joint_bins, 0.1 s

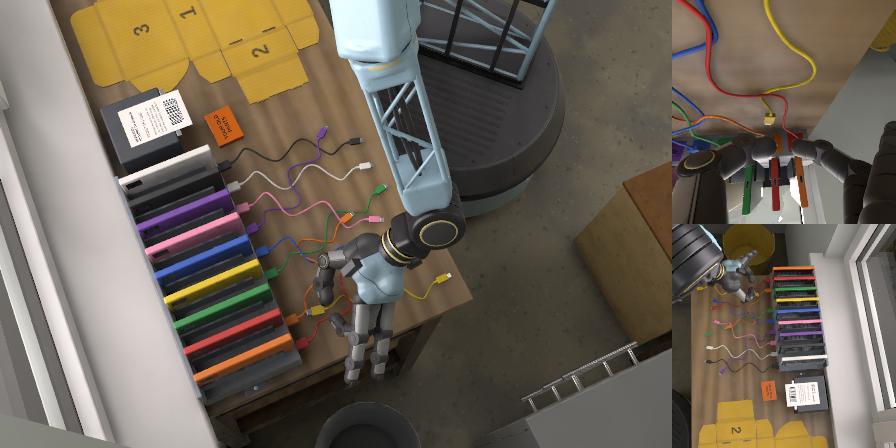R joints 14 63 28 108 57 -51 -115, 802 -14 788, 54 -38 -75, 68 72 12, 17, tips 0 -21 158, 30 125 157, 0 19 159, -30 125 156. Torso joints 564. Camera 1074 108 2052, -31 -13 -94, -38 92 0

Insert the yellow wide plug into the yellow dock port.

129 127 128 130 127 128 129 28 128 128 128 128 128 128 128 128 128 128 128 128 128
